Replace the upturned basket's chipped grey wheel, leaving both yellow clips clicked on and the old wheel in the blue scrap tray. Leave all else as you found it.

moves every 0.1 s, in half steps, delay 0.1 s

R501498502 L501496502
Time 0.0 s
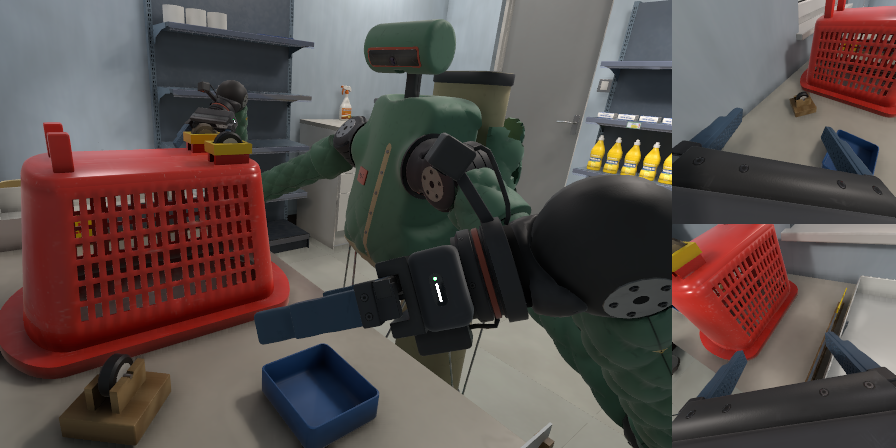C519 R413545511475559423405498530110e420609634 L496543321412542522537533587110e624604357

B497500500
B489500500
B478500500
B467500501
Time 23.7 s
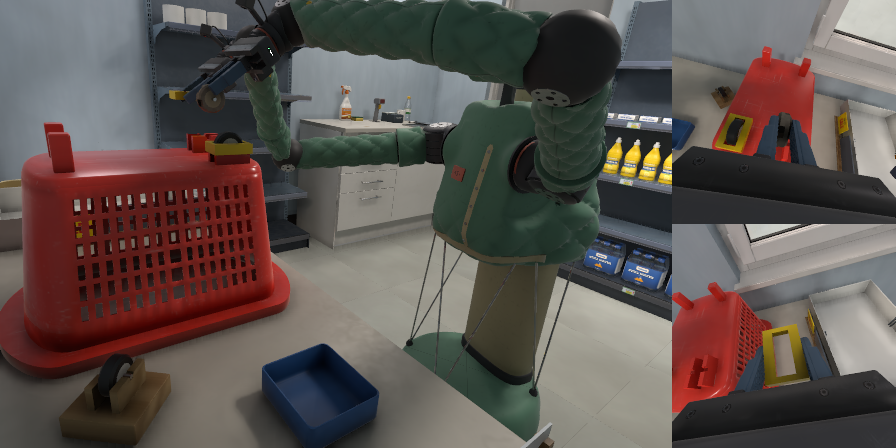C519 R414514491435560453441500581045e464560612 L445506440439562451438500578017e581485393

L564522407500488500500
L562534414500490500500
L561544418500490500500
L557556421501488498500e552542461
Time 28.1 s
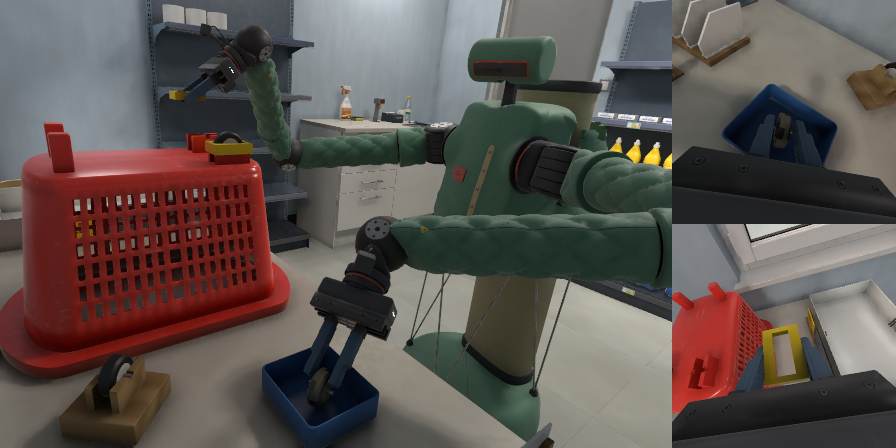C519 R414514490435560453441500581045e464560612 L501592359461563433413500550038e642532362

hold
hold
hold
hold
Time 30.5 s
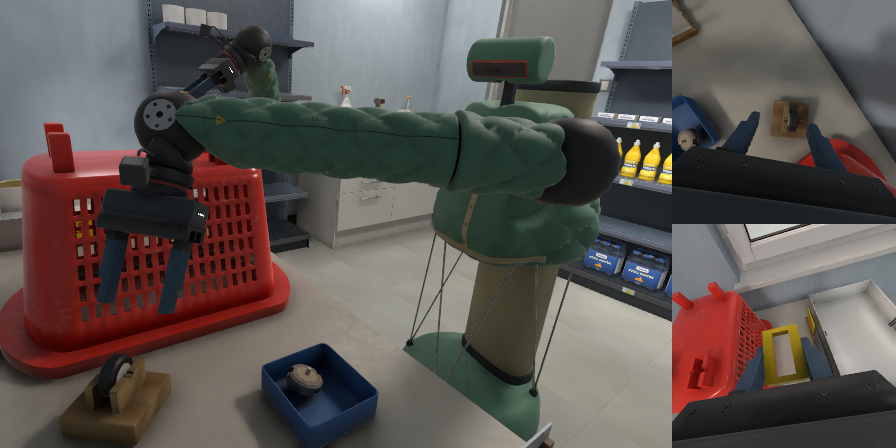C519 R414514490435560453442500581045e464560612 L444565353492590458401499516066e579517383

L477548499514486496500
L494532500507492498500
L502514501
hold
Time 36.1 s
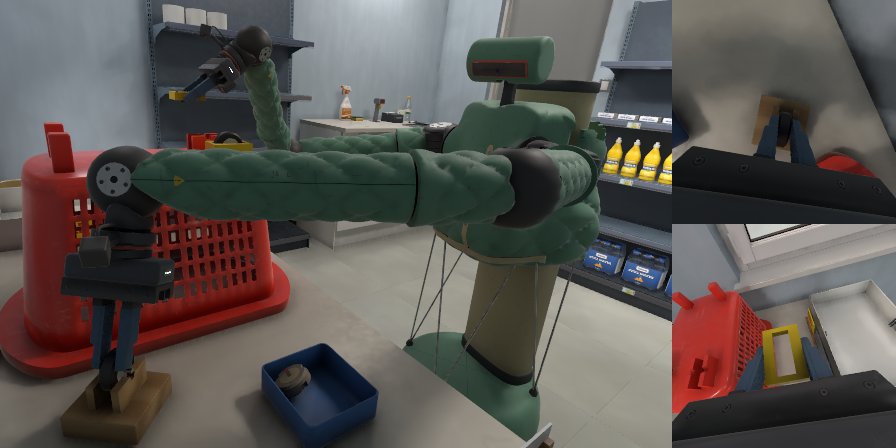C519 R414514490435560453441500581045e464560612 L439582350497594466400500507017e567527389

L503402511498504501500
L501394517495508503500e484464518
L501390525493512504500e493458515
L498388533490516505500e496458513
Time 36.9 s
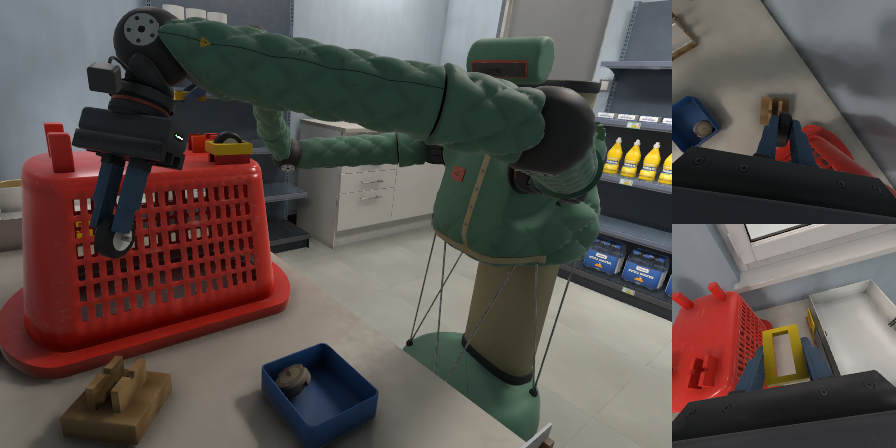C519 R414514490435560453441500581045e464560612 L439540359485590458403495524017e573508389

L498398554488520507500e498466514
L498406562487520509500e500468513
L501418573488522507500
L500426584488522507500
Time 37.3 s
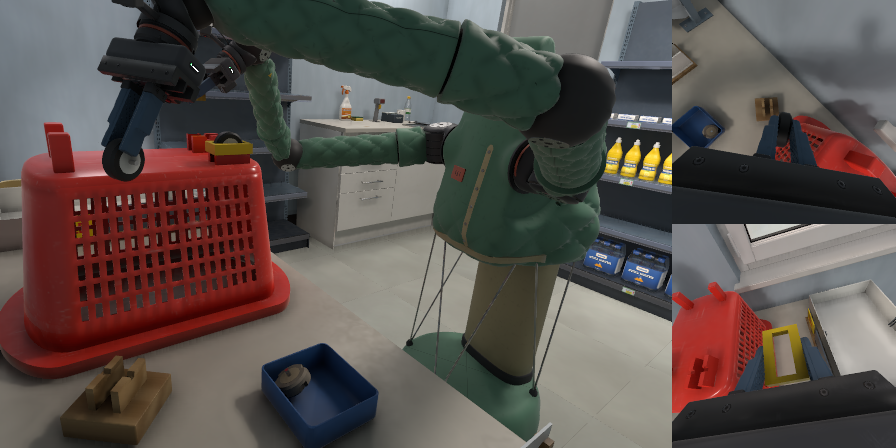C519 R414514490435560453441500581045e464560612 L438520370474584453408494539017e577498390

L499440592488522507500
L501454601487522509500e495482511
L501468607488520507500e492484512
L502478611488520507500e486490512
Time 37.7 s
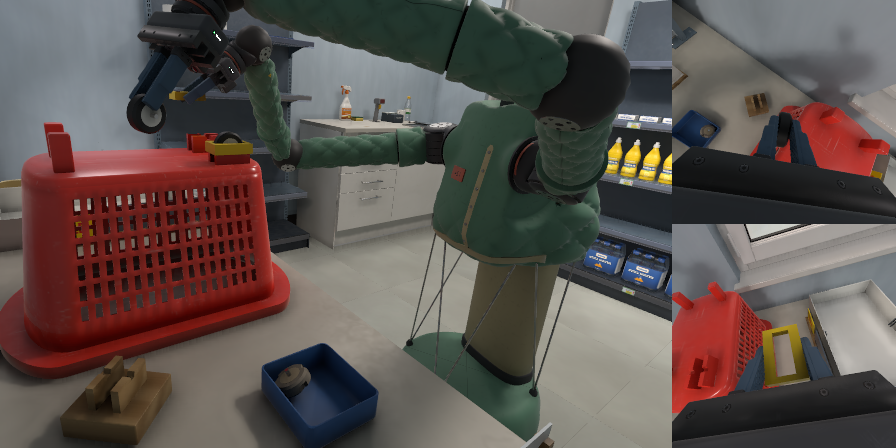C519 R414514490435560453441500581045e464560612 L438509389462578450416494554017e580493390

L500486615489520507500e481496513
L502490611489518507500e478496516
L502492611490518505500e475496520
L500494609490518505500e473494521
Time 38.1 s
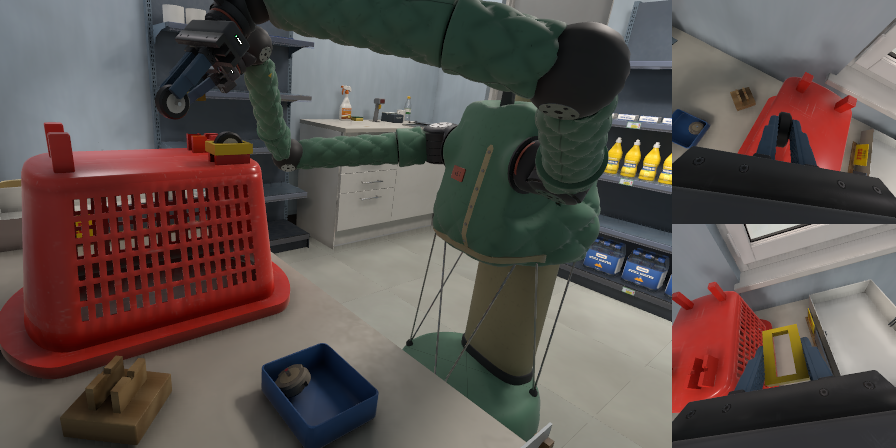C519 R414514490435560453441500581045e464560612 L438507413452572450424495565017e580489392

L502494611490518505500
L501492613488520505500
L502494609488518507500
L500500602490516505500e467496527
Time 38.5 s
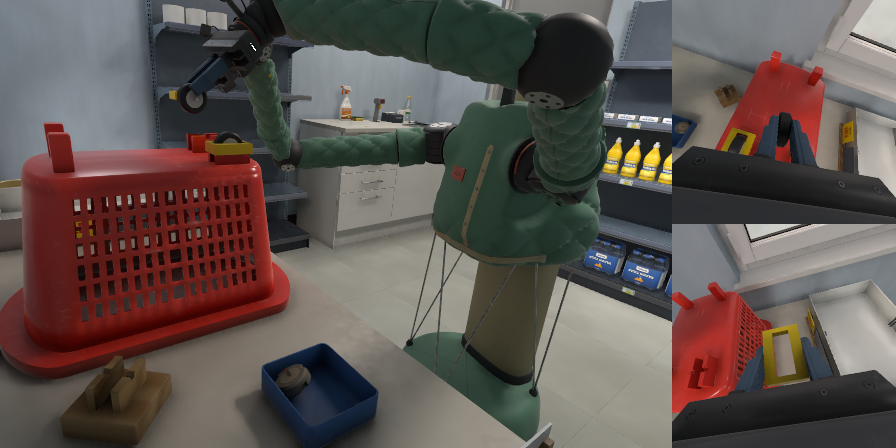C519 R414514490435560453441500581045e464560612 L438506436443566451434498575017e577486396

L501516578494514505500e471504520
L503532553495510503500e476514511
L503536524
L501528509
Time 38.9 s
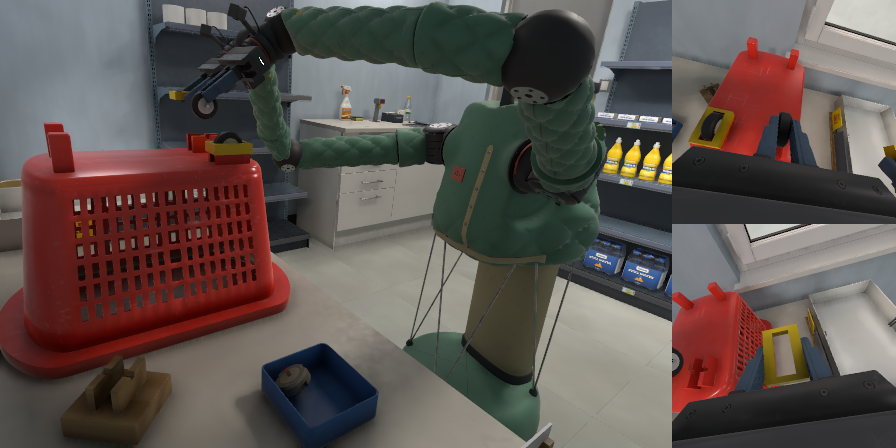C519 R414514491435560453441500581045e464560611 L438511450437562453440500580017e573485399

L502514501
hold
hold
L504496501
hold
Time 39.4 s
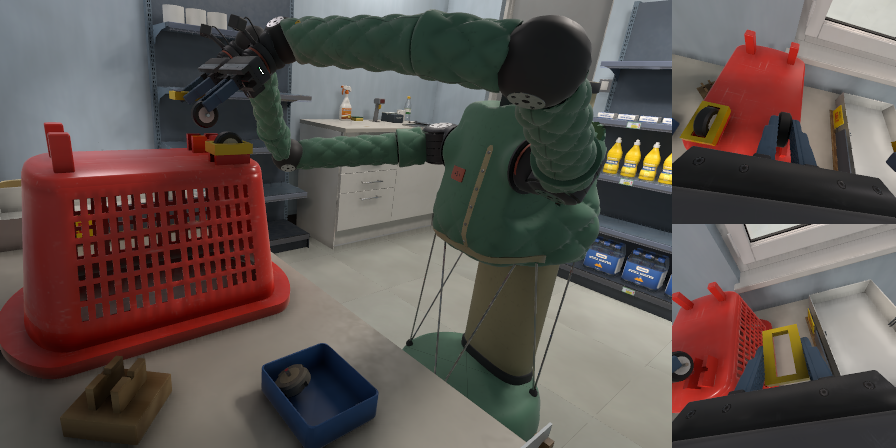C519 R414514491435560453441500581045e464560611 L438514451437562453440500580017e572487399

hold
L502498499
L503498497
hold
hold
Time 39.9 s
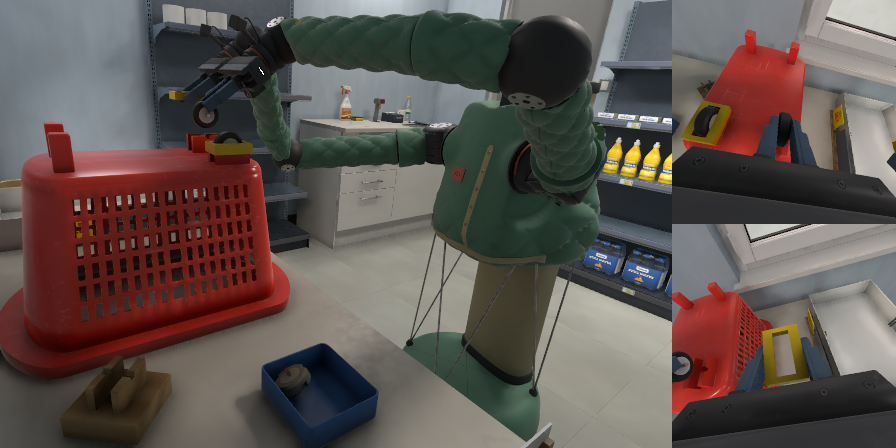C519 R414514491435560453441500581045e464560611 L438514450437562453440500580017e572487399

hold
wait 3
L502508501
L500522500499502502500
L500536500
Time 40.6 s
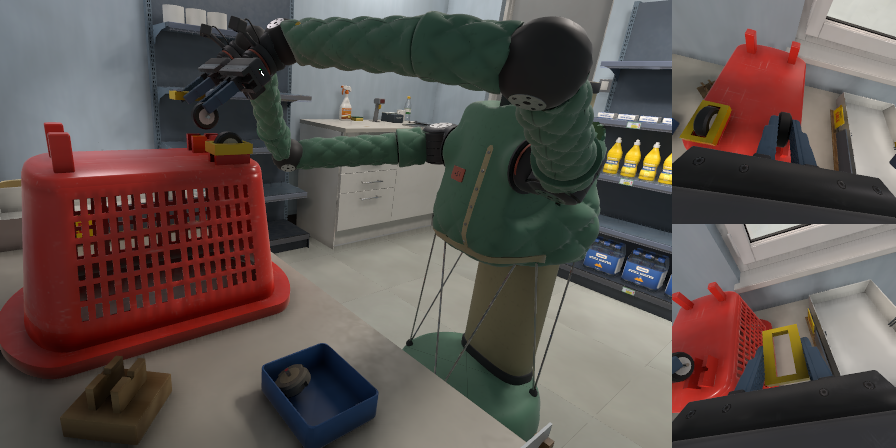C519 R414514491435560453441500581045e464560611 L438516450437562453441500580017e572487398

L502542501
L501536502
L501524502
hold
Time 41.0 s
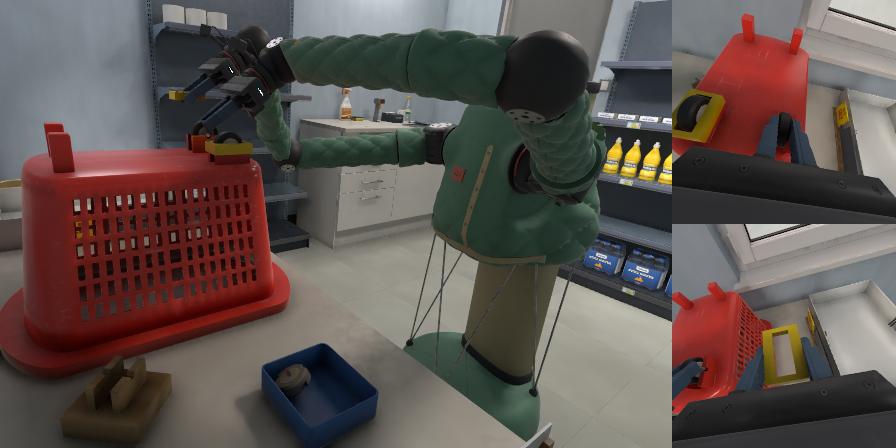C519 R414514490435560453441500581045e464560611 L437524450436561454441500581017e572491397

L504500501
hold
hold
L502500499502500499529
hold
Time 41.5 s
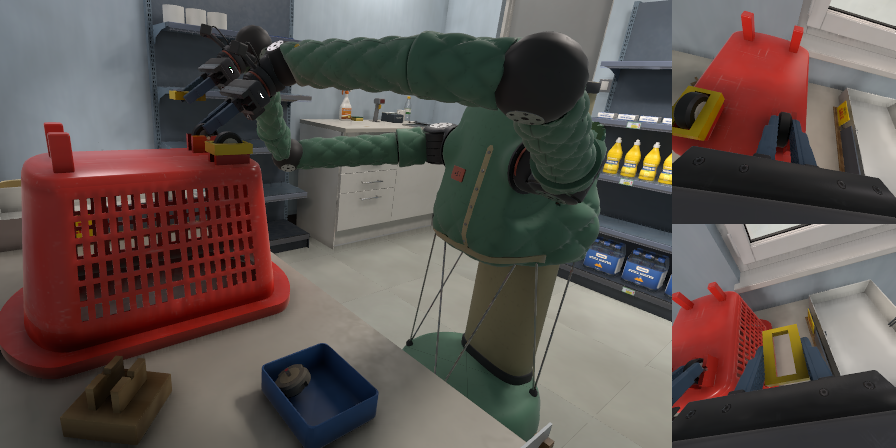C519 R414514491435560453441500581045e464560611 L438525451436561453441500581017e571492397

hold
L502498501500500500500
hold
hold
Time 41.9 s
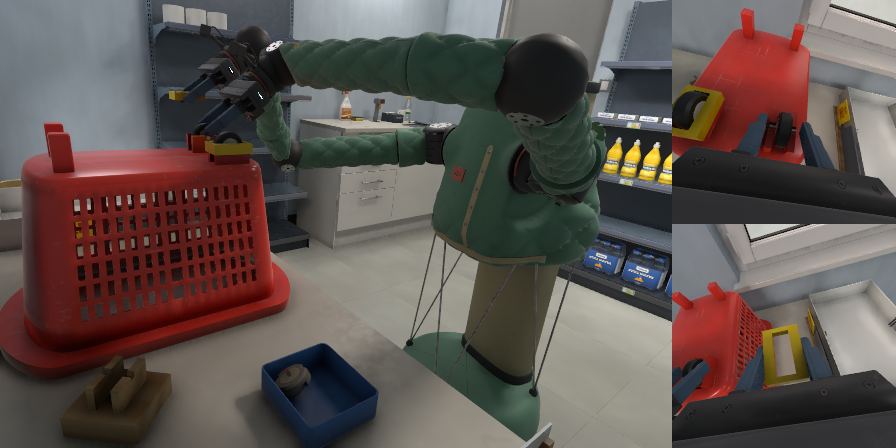C519 R414514490435560453441500581045e464560611 L437525450436562454441500581046e571492396

hold
hold
L502494501500500500504
L504484501e492498506
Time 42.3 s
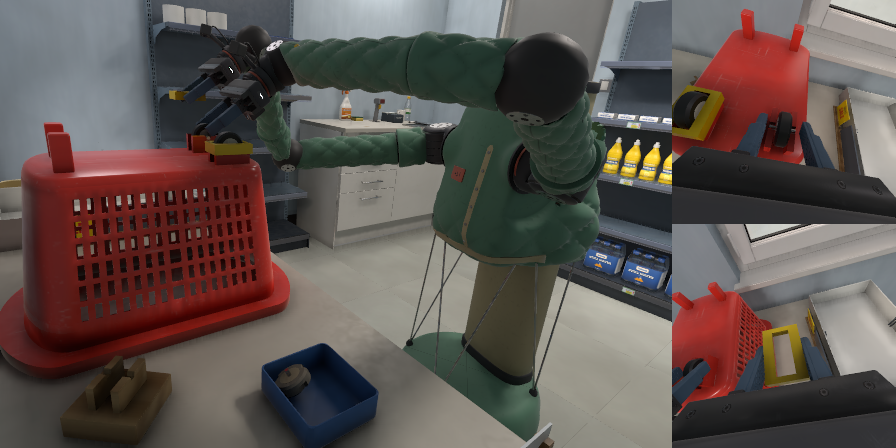C519 R414514491435560453441500581045e464560611 L438525450436562454441500581046e571492396

R504496499 L506470502e496490507
R509496492 L511444505
R515496479 L518424503500500500540
R523496459 L538426478500500500540
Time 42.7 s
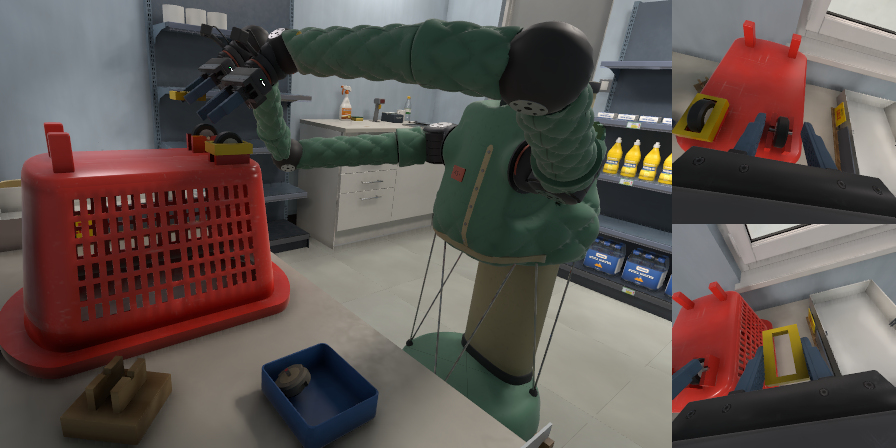C519 R414514489435560453441500581045e464560611 L439517451436561454441500581060e573489397

R535496440 L558442449500500500539
R545496422 L571470424e570510450
R550496411 L574490414e577518446
R551496407 L576500410e582526443
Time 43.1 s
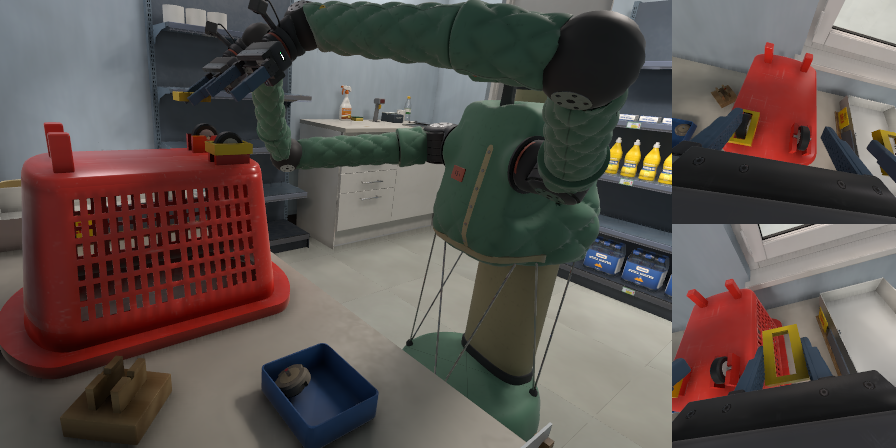C519 R422514476435560453441500581045e464558601 L451508440436561454441500581110e584486391

R550496411 L572498415
R548498417e513500416 L566498426
R545504422 L560498435
R535516440 L544498453
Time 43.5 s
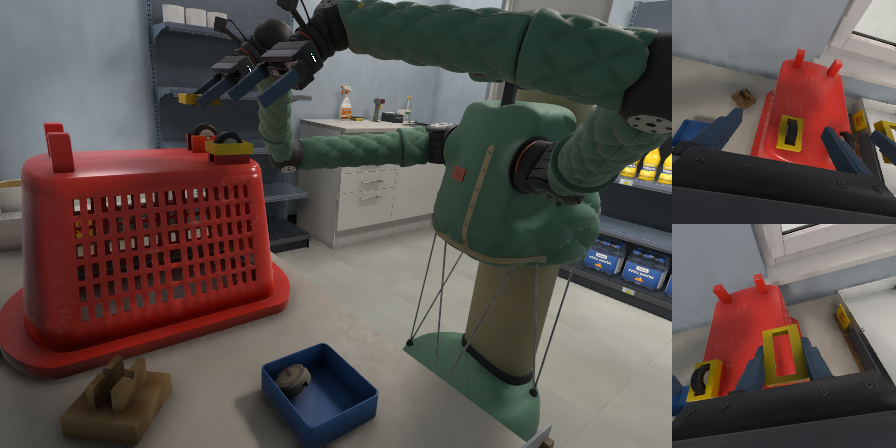C519 R432514457435561454442500581045e466556585 L465508422436561454441500581110e603491380

R522528463 L527498473
R512540483 L511496491
R506542495
R501534502 L501496504
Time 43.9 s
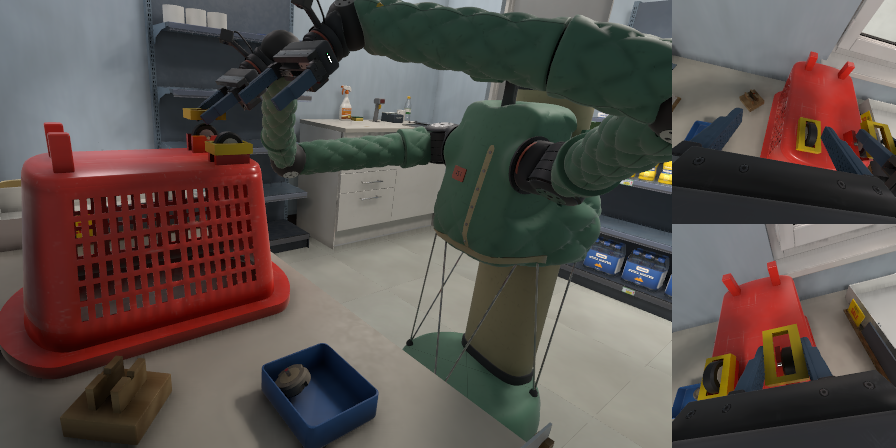C519 R436521449435560454442500581045e468558578 L470508416436562454441500581110e610494376

R501526502
hold
hold
R503496503
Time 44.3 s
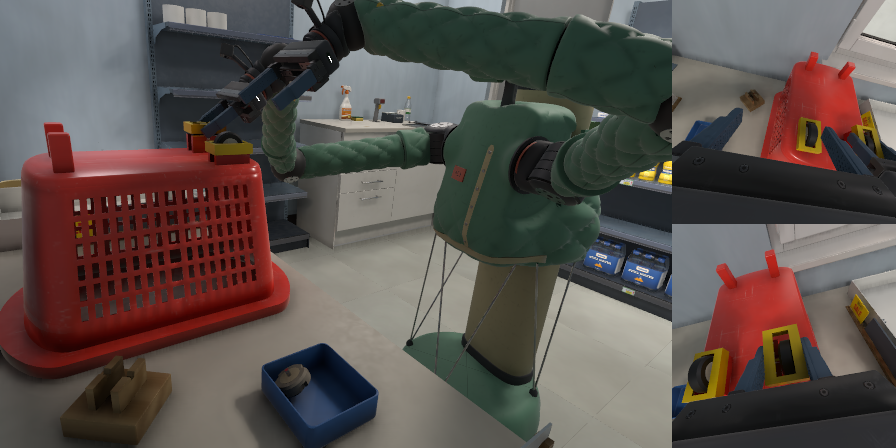C519 R436526449435560453441500581045e468562579 L470508416436562454441500581110e611494376

hold
hold
hold
R501496504 L501496504
R500494506 L500496506
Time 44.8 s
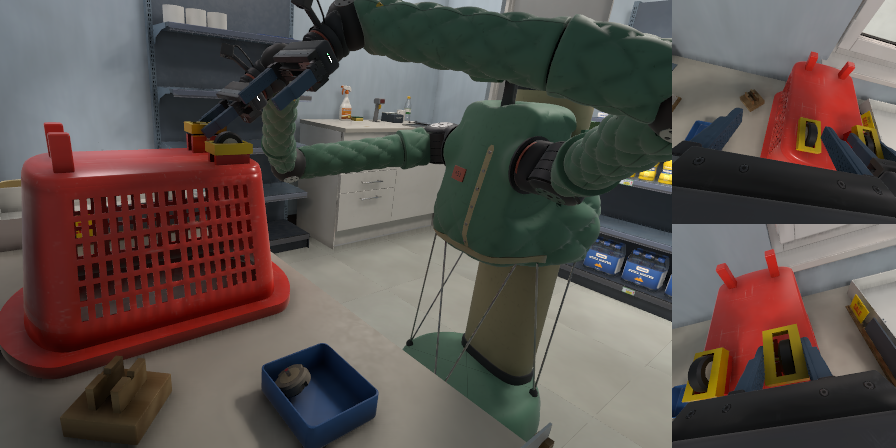C519 R436526449435560453441500581045e468562579 L470508416436562454441500581110e611494376

hold
hold
hold
hold
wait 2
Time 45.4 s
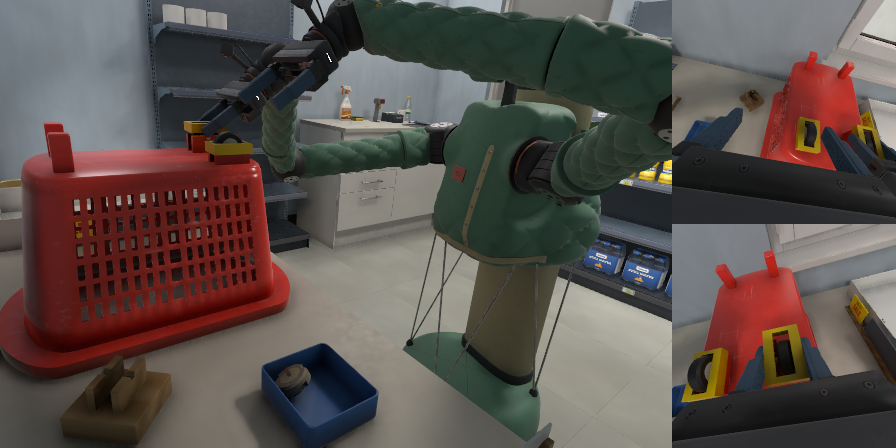C519 R436526449435560453441500581045e468562579 L470508417436562454441500581110e610494376

R499500502
R499504502
R499506502
R501506502
R501508502
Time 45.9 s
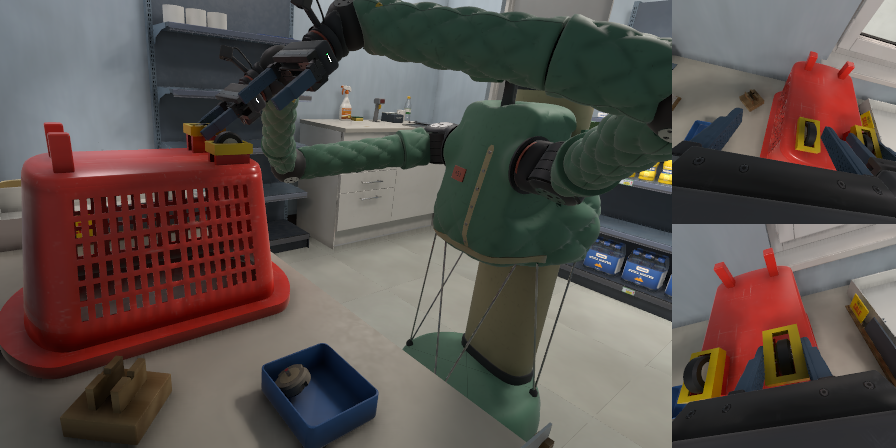C519 R436527449435560453442500581045e468563579 L470508417436562454441500581110e610494376

R501510502
hold
hold
hold
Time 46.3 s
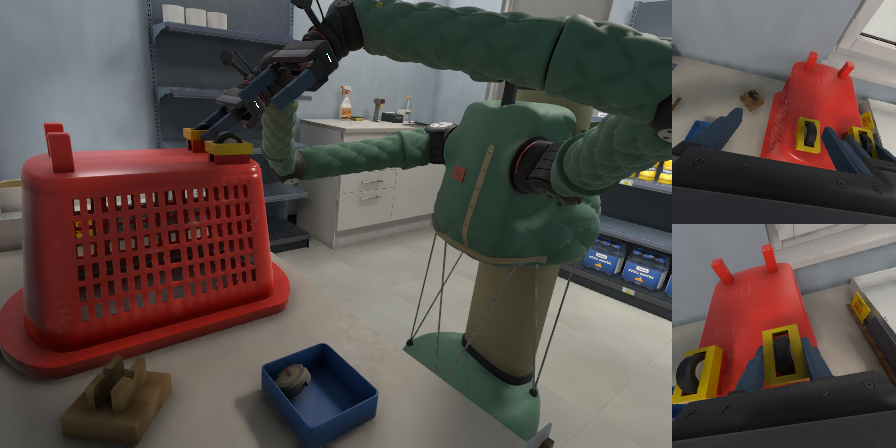C519 R436529449435560453441500581045e468564580 L470508417436562454441500581110e610494376

R501506502
R501514502
R501520502
R501522502
R501528502
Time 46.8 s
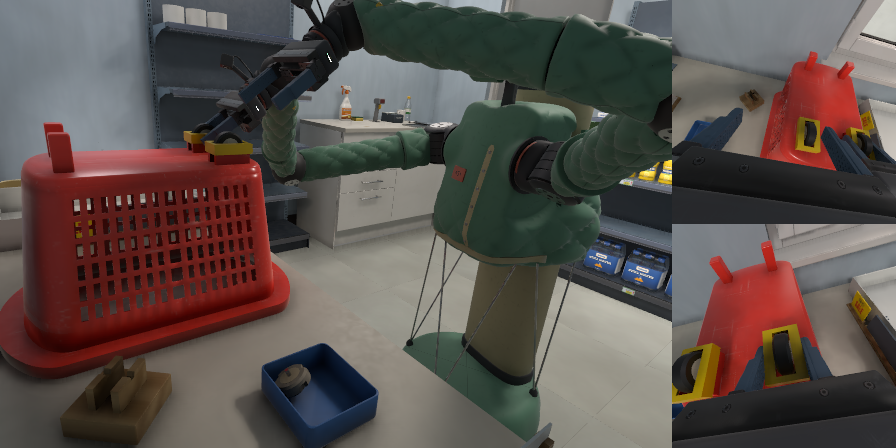C519 R436531449435560453441500581045e468565580 L470508417436562454441500581110e610493376

R499530502
hold
R496528499501500498500
R496518499
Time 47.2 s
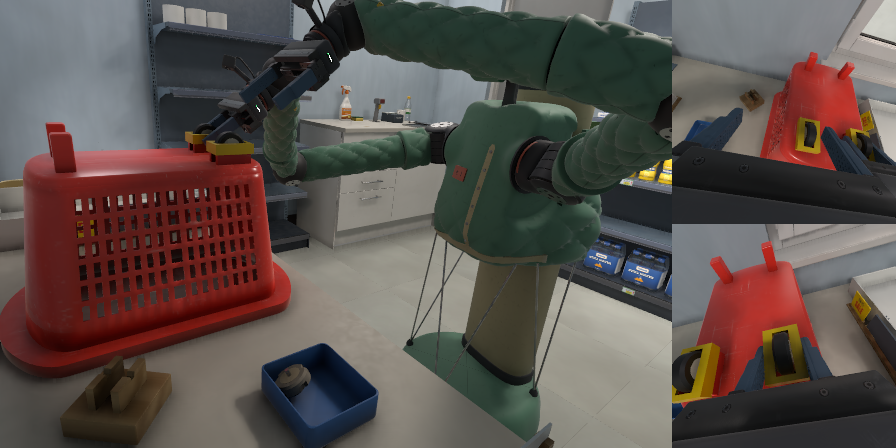C519 R436531449435559453442500581045e468566581 L470508417436562454441500581110e610494376

R496506499
R498496499
R498488499
R499486502
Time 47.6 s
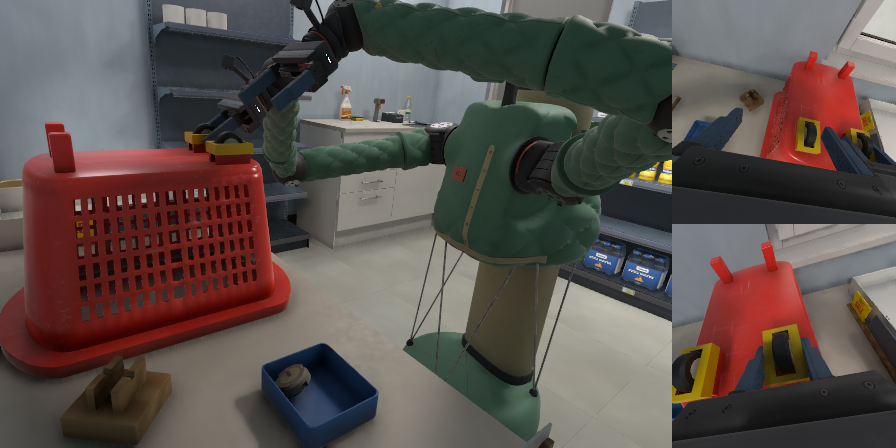C519 R436531449435559453441500581045e468566581 L469509417436562454441500581110e610494376

hold
hold
hold
hold
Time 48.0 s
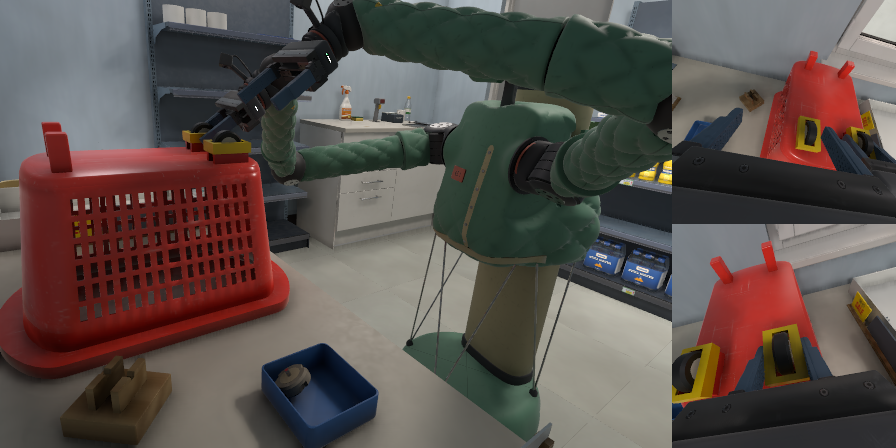C519 R435530449435560453441500581045e468565580 L470508417436562454441500581110e610493376

hold
R503498503
R503502503500500500535
hold
hold
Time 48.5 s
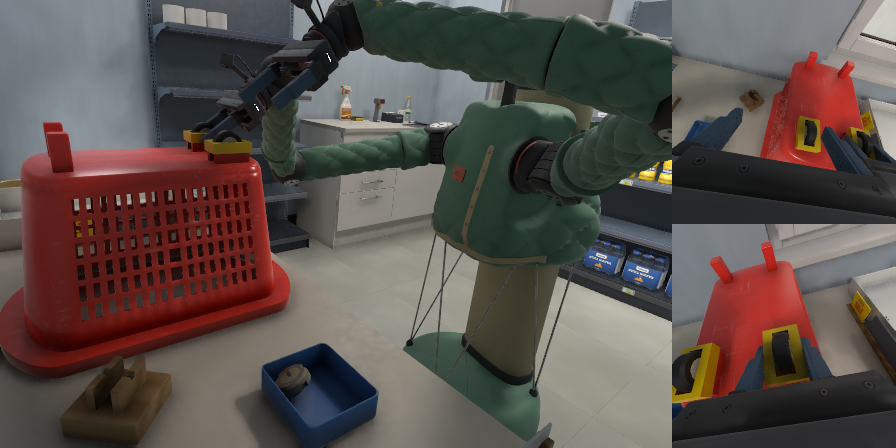C519 R436530449435560453442500581045e468565580 L470508417436562454441500581110e610493376

hold
hold
R501498502
hold
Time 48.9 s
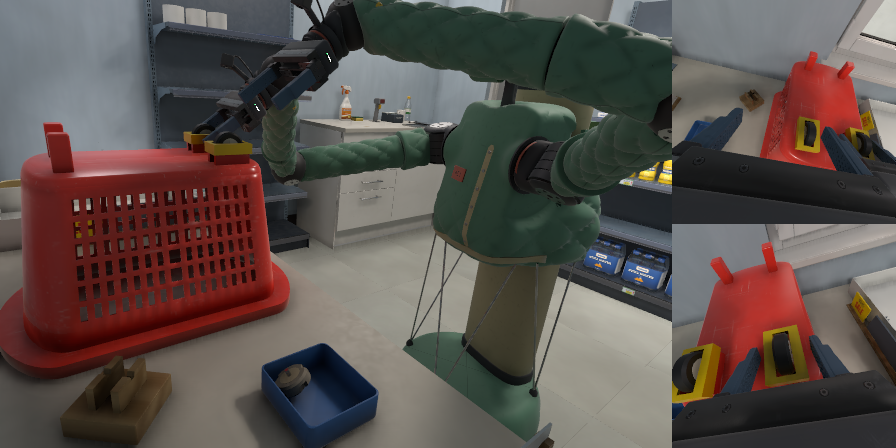C519 R436530449435560453442500581079e468565580 L470508417436562454441500581110e610493376

hold
R501496504500500500530
R505486506
R510474509
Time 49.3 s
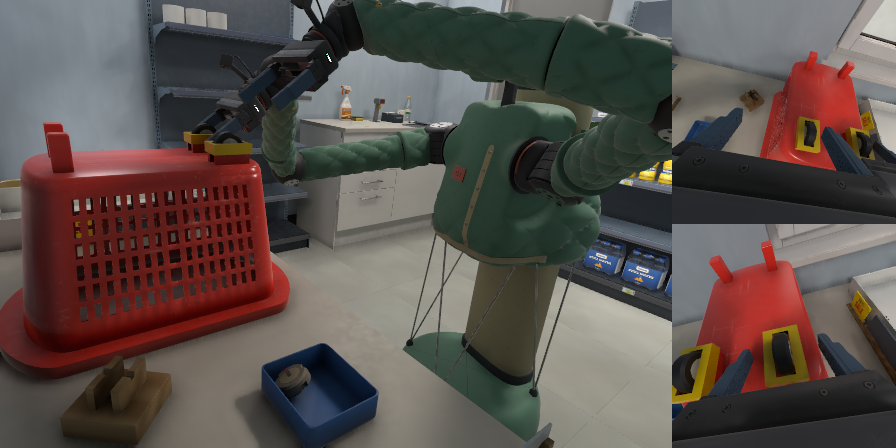C519 R436531449435560453442500581101e468565580 L470508417436562454441500581110e610494376

R521452515
R530434524
R548424535e489440515
R561428546e487436528
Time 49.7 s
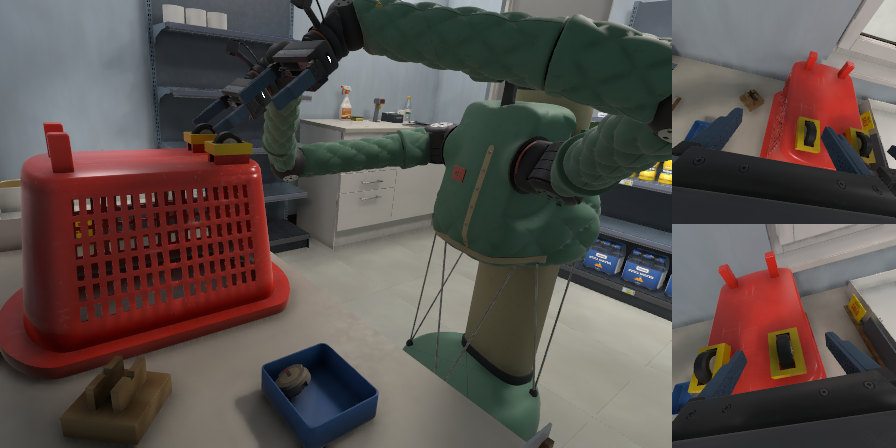C519 R439522452435560453442500581110e467560580 L470508417436562454441500581110e610494376

R562438550e487434542
R558452543e491444537
R542464534
R527480521
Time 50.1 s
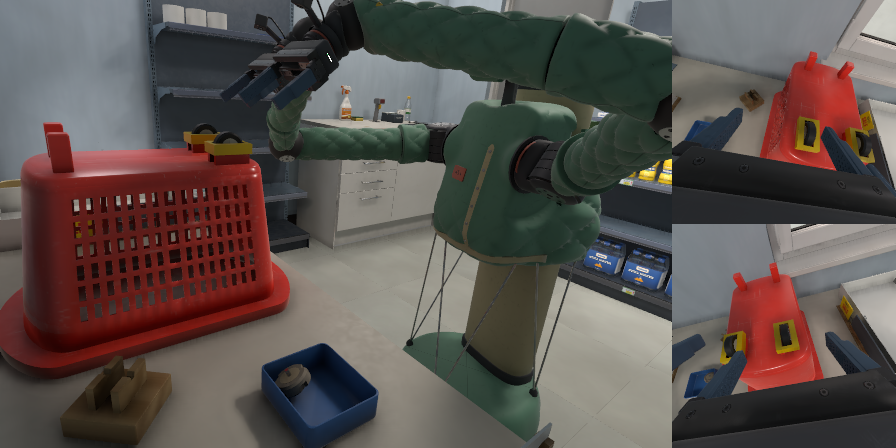C519 R451510461435560453442500581110e465545588 L470508417436562454441500581110e610493376

R512490510
R505494506
hold
hold
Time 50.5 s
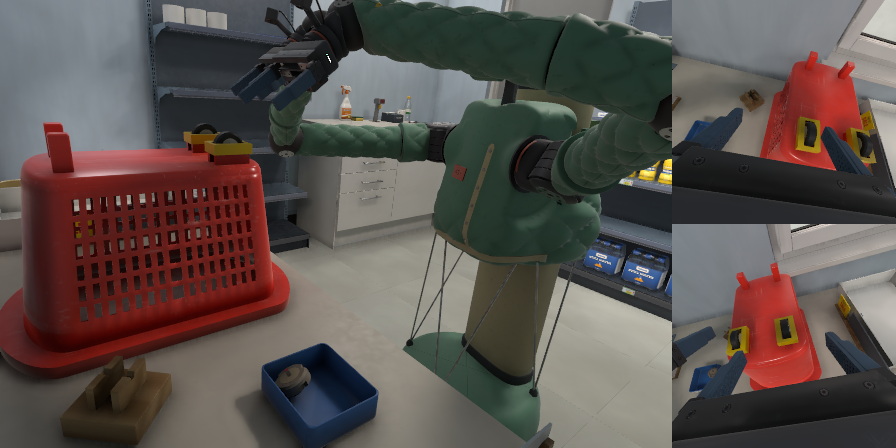C519 R455507463435560453442500581110e464543589 L470509417436562454441500581110e610493376

hold
hold
hold
hold
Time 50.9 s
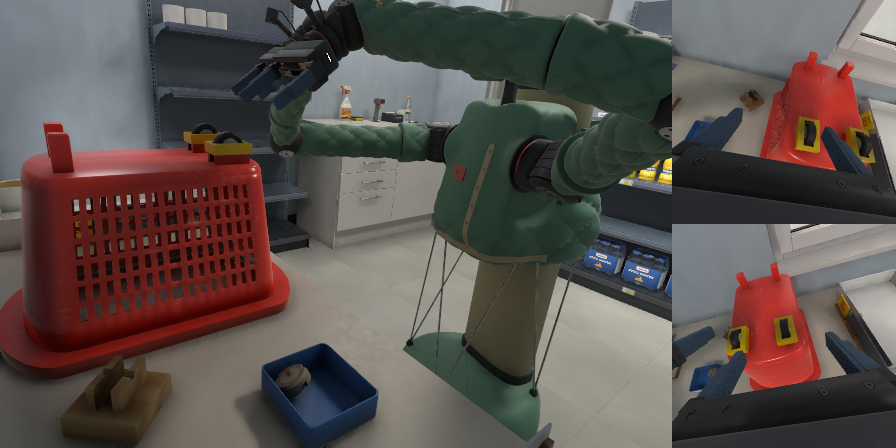C519 R455507463435560453442500581110e464543589 L470508417436562454441500581110e610493376

hold
hold
hold
hold
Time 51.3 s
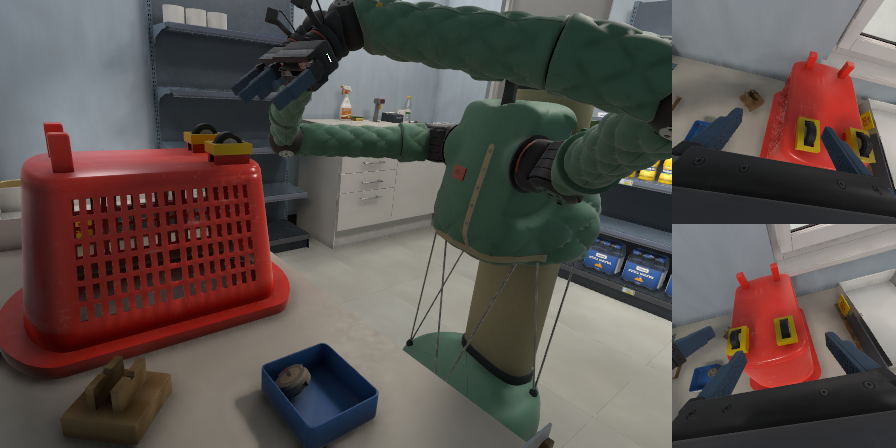C519 R455507463435560453442500581110e464543589 L470508417436562454441500581110e610493376

hold
